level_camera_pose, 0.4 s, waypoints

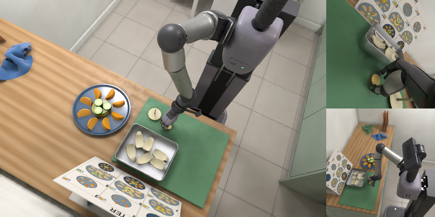R 118 993 373, -1 100 -1, -73 -2 -68, 16, tips 12 18 105, 12 56 106, 6 36 62, -8 34 56. Base. Camera 1016, 9 90 42, 100 -10 0
R530748343499600499427498432016t500500500i500500500m500500500r500500500 B500500500

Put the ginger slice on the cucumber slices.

R530744343499600499427498432000t501509498i502490497m500500495r500500497
